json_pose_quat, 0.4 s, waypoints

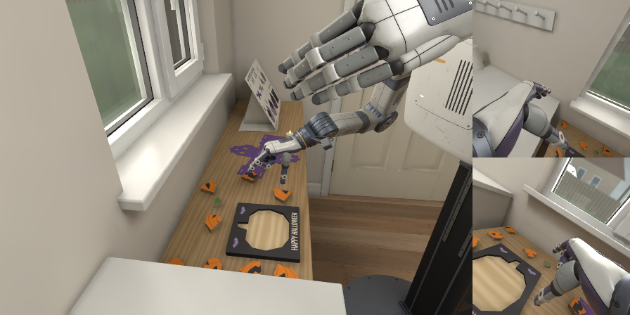R 449 -217 851, 44 12 -89, 90 -10 43, 68, tips 15 -11 123, 15 101 125, 6 43 75, -10 40 66, -22 39 60. L 472 171 1268, 38 -66 -65, -89 -44 -8, 96, tips 15 12 123, 21 -106 124, 4 -106 125, -13 -107 122, -28 -104 102. Base. Camera 627 504 1355, -11 -85 -51, -99 15 -5
{"right": {"position": [0.449, -0.217, 0.851], "rotation": [0.107, 0.712, 0.663, 0.207], "gripper": 0.068, "thumb": [0.015, -0.011, 0.123], "index": [0.015, 0.101, 0.125], "middle": [0.006, 0.043, 0.075], "ring": [-0.010, 0.040, 0.066], "little": [-0.022, 0.039, 0.060]}, "left": {"position": [0.472, 0.171, 1.268], "rotation": [0.192, 0.762, -0.492, 0.374], "gripper": 0.096, "thumb": [0.015, 0.012, 0.123], "index": [0.021, -0.106, 0.124], "middle": [0.004, -0.106, 0.125], "ring": [-0.013, -0.107, 0.122], "little": [-0.028, -0.104, 0.102]}, "base": [0.000, 0.000, 0.000]}

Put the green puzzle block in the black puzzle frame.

{"right": {"position": [0.513, -0.239, 0.830], "rotation": [-0.025, 0.788, 0.600, 0.135], "gripper": 0.040, "thumb": [0.015, 0.009, 0.125], "index": [0.015, 0.080, 0.125], "little": [-0.021, 0.039, 0.060]}, "left": {"position": [0.473, 0.171, 1.268]}}
